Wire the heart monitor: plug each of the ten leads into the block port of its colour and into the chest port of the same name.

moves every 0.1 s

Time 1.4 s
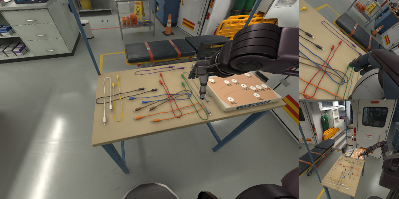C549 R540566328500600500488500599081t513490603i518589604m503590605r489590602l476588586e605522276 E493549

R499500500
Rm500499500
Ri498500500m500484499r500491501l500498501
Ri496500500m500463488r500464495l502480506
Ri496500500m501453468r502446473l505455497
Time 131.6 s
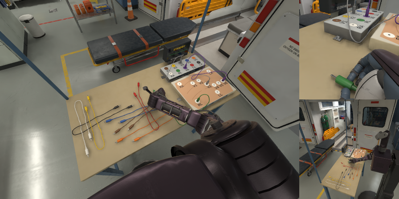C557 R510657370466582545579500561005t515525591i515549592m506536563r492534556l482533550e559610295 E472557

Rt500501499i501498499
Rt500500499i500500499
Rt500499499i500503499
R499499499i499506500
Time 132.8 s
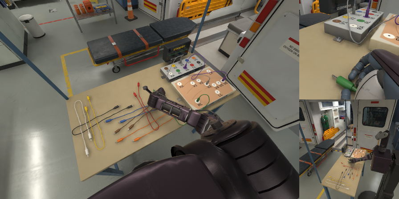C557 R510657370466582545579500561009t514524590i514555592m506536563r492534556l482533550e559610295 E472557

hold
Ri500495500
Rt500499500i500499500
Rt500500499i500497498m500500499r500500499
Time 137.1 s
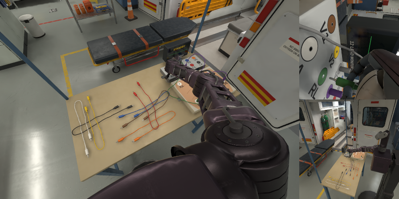C557 R553638413574562526469496595002t514529589i516548592m506538553r491536547l482535543e554584323 E472557

R498502498499500496500
R497504498499500494500
R497505498499500495500
R498505498
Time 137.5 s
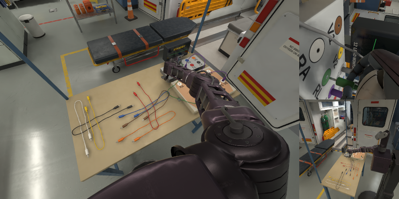C557 R553640413577558526469500595002t514529589i516548592m506538553r491536547l482535543e551585323 E472557

R499506498500500499500
R500506499
R499504499
hold
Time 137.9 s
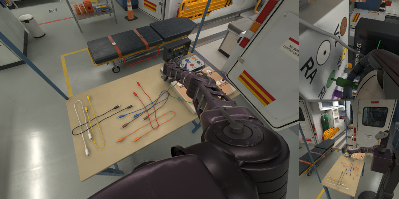C557 R552642413578557526469499595002t513529589i515548592m506538553r491536547l482535543e548586324 E472557

hold
hold
R499500497503500499500t503513493i503486491
R498500496506500498500t503511495i503488493
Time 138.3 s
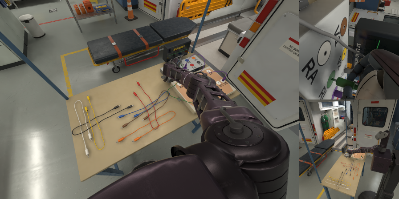C557 R552642413578556527469497595002t513529589i515548592m506538553r491536547l482535543e548586323 E472557

R499501497506500498500t502510495i502489493
R499502498t502510496i502490494
R500504498t502509496
R500505498
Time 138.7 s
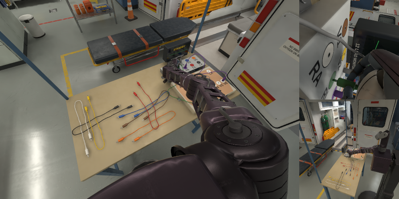C557 R552642413579554529469494595002t513529589i515549592m506538553r491536547l482535543e548587323 E472557

Ri502490495
Rt503508497
hold
hold
R499500498t501504499i501495498
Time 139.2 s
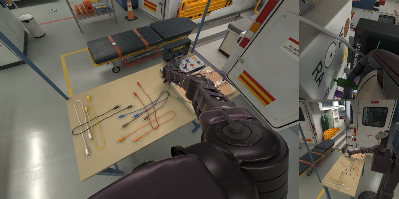C557 R552643413579554529469494595002t513529589i515549592m506538553r491536547l482535543e547587323 E472557

R499498499t499500500i500499500
R500494500498500500500t500498500i500502500
R501490501496500500500t500497500i500503500e505490504
R501487502495500500500i500502499
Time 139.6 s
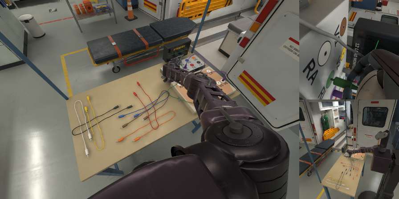C557 R552641413579555527469497595006t513526590i515551592m506538553r491536547l482535543e549586323 E472557

R501487501496500500500
R500492500t501500500i500502500m500499502r500500501l500500501
Rm500499505r501497503l500500503
Rm500498506r500498505l500499503
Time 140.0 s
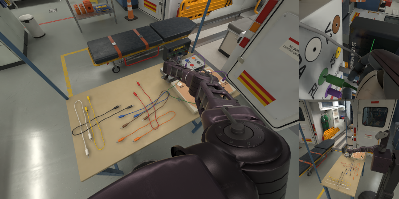C557 R552639413579556526469500595007t513526590i515553592m506537556r492534549l481535545e550584324 E472557

Rt501500501m500499506r500499503l501498505
Rm499500504r500500502l500499503
Rt501504501i500495500m499501503r500500504l501499504
Rr500500504
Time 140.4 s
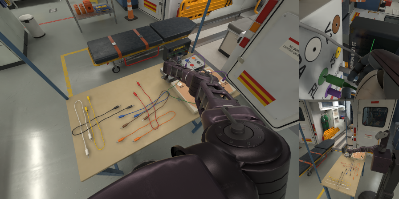C557 R552639413579556526469500595004t514528591i515551592m505537562r492533553l482533549e550584324 E472557

R500499499t500504500i500494500m500500501
Rt500503500i501494500
R500500499i501494500
Rt500503500i500497499
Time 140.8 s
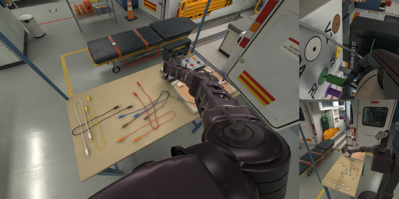C557 R553639414579556526469500595000t514530591i516546593m505536562r492534555l482533550e550584324 E472557

R499501498t501505497i501493496m500500499r500500499l500500499
R499503498t502512492i503487491m500500497r500500498l500500498
R500505498t503517489i504483488r500500497
R500508498t503516490m500500497l501500498
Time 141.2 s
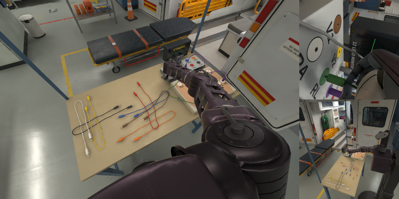C557 R553639414579556526469499595000t514531590i516545592m505536559r492534553l482533549e549584325 E472557

R500510498m500500497r500500498l501500498
R500513497r500500498
R500513497m500500497r500500498l500500498
R500510498
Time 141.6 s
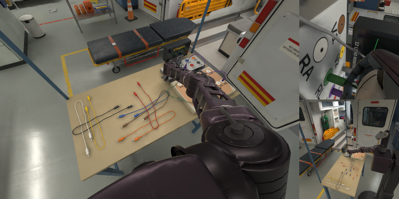C557 R553641414579556526469499595000t514532590i516545591m505537556r492534551l483533547e548585325 E472557

Rm500500498r500500498l500500498
hold
Rm500501498r500501498l500501498
R500509498498500500500t503515491i504485490l500500499
R500504498496500507500t502508495i502492494m500500501r500500501l500500501
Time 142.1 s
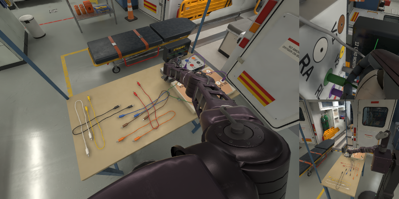C557 R553641414579556526469499595000t514532590i516545591m505537553r492534548l482534544e547585325 E472557

R500499499494500514500t500496500i499506499m500500504r500498503l501498502
R500498499493499518500t499486502i498516500m500499507r500500504l500499504
R499495499494499518500t499484501i498517501r500500504
R494484497497500512500t499487501i498513501m500501504l500500503
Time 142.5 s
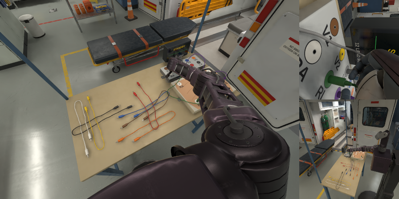C557 R552641413565573521469500595014t514521591i514558591m505536559r492533552l482532548e555582324 E472557

R488472494498500507500t500495500i500505500m500501504l500501502
R486457492497500508500i500501500m500500503r500500502l501500501
R487447491495500514500m500499501l500500501
R486444486492501525500i500499500e533471497
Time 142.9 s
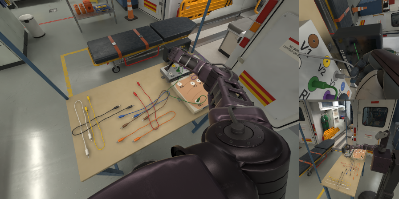C557 R548627411555582518469500595021t514516591i514563591m505537563r492533555l482533550e564576323 E472557

R481451479490502535500
R470466471489503541500
R459483465489504542500
R450497460489506541500
